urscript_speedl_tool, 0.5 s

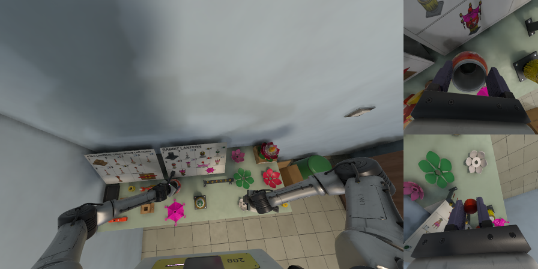R 258 819 -31, 0 100 0, -16 0 -99, 25. L -190 954 56, 22 93 30, 81 0 -58, 69. Base. Camera 1057, 0 91 40, 100 0 0

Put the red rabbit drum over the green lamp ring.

speedl(in_tool([0.000, 0.000, 0.000, 0.00, 0.00, 0.00]), a=5) # right
rq_move(202) # right
speedl(in_tool([0.066, 0.038, -0.153, 0.00, 0.00, 0.00]), a=5) # left
rq_move(88) # left
set_base([0.000, 0.000, 0.000])
